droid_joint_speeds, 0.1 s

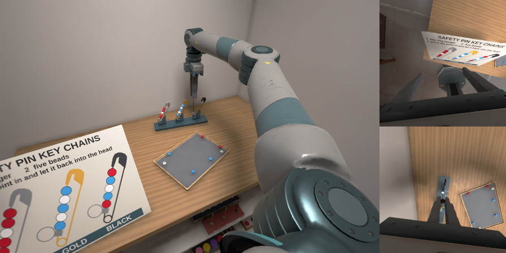R joints 103 59 -102 50 -84 93 -68, 646 -679 990, 0 0 -100, -85 52 0, 14. L joints 121 28 -91 104 -60 96 -103, 514 94 1172, 0 0 -100, 0 -100 0, 128. Torso joints 662. Base. Head -48 37. Camera 114 -67 1402, 54 -59 -60, -74 -67 0

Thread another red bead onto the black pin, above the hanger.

[-0.11, 0.00, 0.01, 0.00, 0.01, -0.10, 0.00, 0.91, 0.00, 0.00, 0.00, 0.00, 0.00, 0.00, 0.00, 0.00, 0.000, 0.000, 0.000, 0.00, 0.00, 0.00]
